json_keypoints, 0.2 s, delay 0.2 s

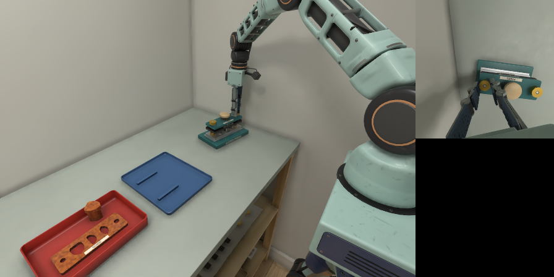R 550 -333 107, -1 0 -100, -20 98 1, 27. Base. Camera 98 471 514, 51 -68 -52, -80 -61 1
{"arm": {"points": [551.3, -334.0, 226.8, 554.7, -356.5, 106.7, 545.2, -310.3, 107.0]}, "base": [0.0, 0.0, 0.000]}

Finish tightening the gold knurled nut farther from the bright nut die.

{"arm": {"points": [550.3, -333.5, 231.7, 551.4, -343.4, 111.7, 548.3, -323.6, 111.8]}, "base": [-0.1, 0.1, 0.000]}
